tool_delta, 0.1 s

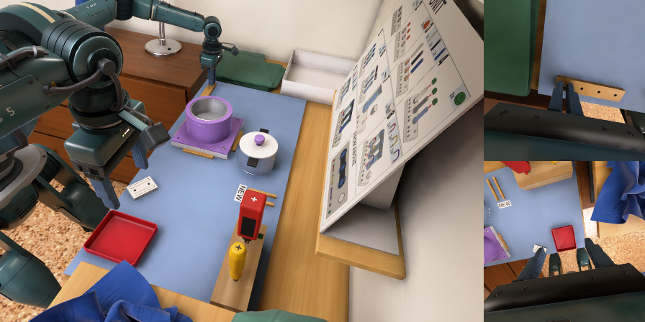R -157 364 301, 1 100 0, -28 1 -96, 76. L -77 615 1040, -1 100 1, -29 0 -96, 8. Base. Camera 654, 5 71 70, 100 -7 0

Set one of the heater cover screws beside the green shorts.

R500500500 L500500502500500500492
